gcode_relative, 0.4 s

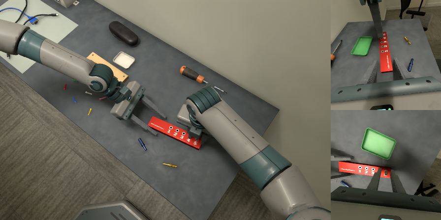R 616 -77 39, 0 0 -100, 20 -98 0, 34. L 578 68 20, 14 -70 -70, -98 -20 0, 60. Camera 369 -186 838, 30 29 -91, 62 -79 -5

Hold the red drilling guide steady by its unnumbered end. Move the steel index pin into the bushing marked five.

T1 G91 G1 X-0.2 Y-0.2 Z34.5
T2 G91 G1 X-3.9 Y14.1 Z34.4
